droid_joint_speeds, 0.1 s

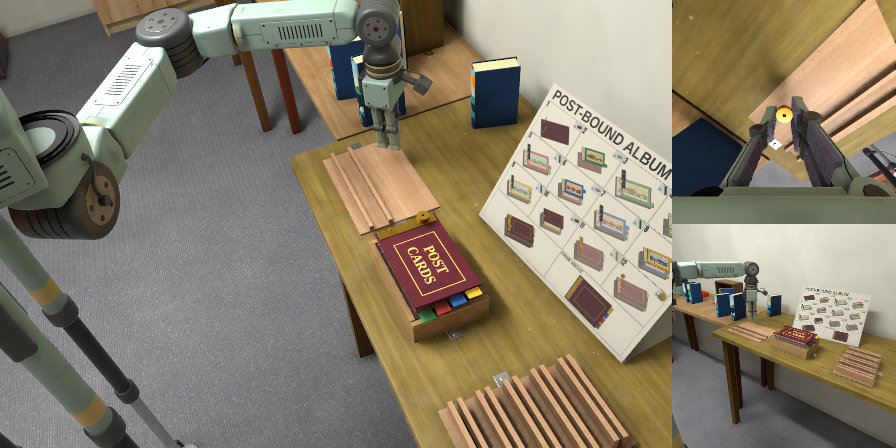R joints -48 94 90 89 86 90 17, 787 34 63, 0 0 -100, -85 -53 0, 18. Torso joints 592. Camera 281 -781 817, 28 65 -71, 84 -53 -15

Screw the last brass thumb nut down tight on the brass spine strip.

[0.01, 0.22, -0.12, 0.24, -0.22, 0.11, -1.61, 1.00, 0.000]
